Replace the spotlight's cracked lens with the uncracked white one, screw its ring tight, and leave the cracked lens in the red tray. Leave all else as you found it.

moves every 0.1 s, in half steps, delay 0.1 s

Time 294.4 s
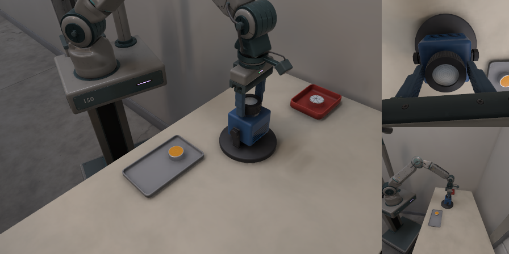C541 R528628412500600500430500429067e475538475

R498500500500496500500
R498500500500478500500
R500500500500454500500
R500500500500426500500
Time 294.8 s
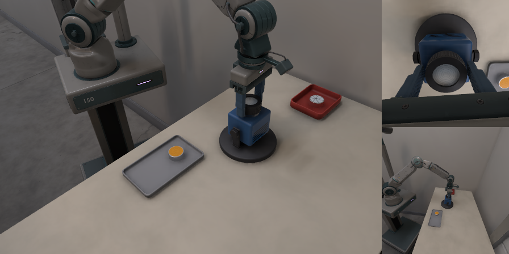C541 R528628412500600500435500424067e474538475

R500498500500404500500
R498498500500394500500
R498500500500392500500
R500500500500392500500
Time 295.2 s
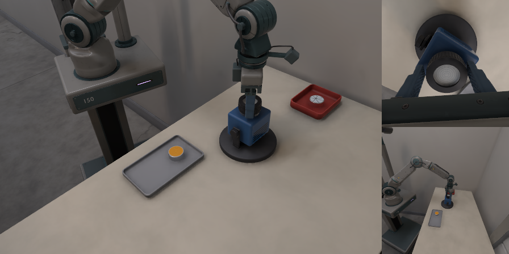C541 R528628412500600500505500400067e470535469

R500498500500392500500
R500498500500392500500
R500500500500394500500
R500500500500394500500
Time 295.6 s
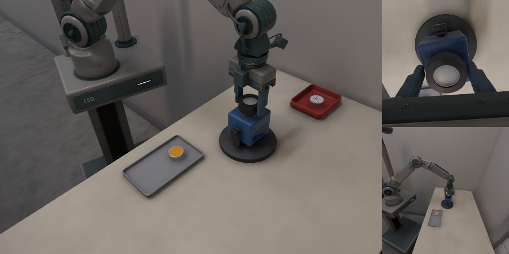C541 R528628412500600500569500427067e467534466

R500498500500392500500
R500498498500392500500
R500500498500392500500
R500500500500392500500
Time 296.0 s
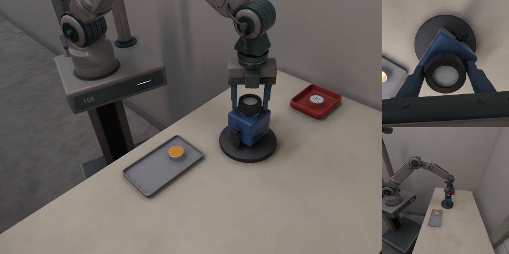C541 R528628412500600500600500509067e462533459

R498500500500394500500
R498500500498394500500
R500500500498392500500
R500498500500392500500
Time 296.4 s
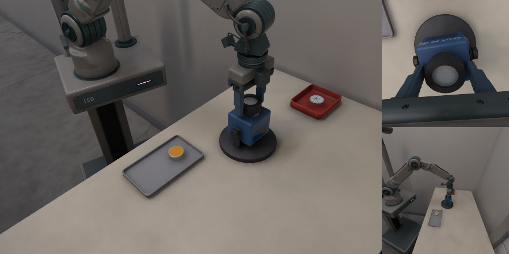C541 R528628412500600500570500572067e459533455

R500500500500394502500
R500500500500394502500
R500500500500392500500
R500498498500392500500
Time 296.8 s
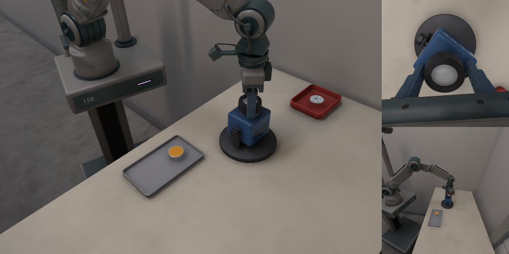C541 R528628412500600500487500599067e455534449

R498500500498392500500
R500500500498392500500
R500500500500394500500
R500500500500394500500
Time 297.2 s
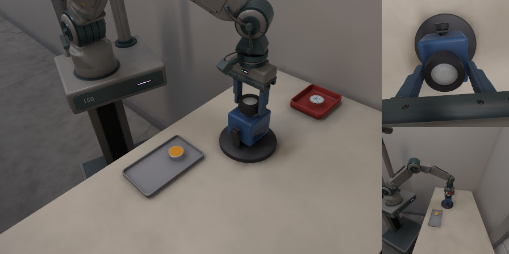C541 R528628412500600500425500566067e453535445

R500500500500392500500
R500500500498392502500
R500500498498394502500
R500498500500394500500
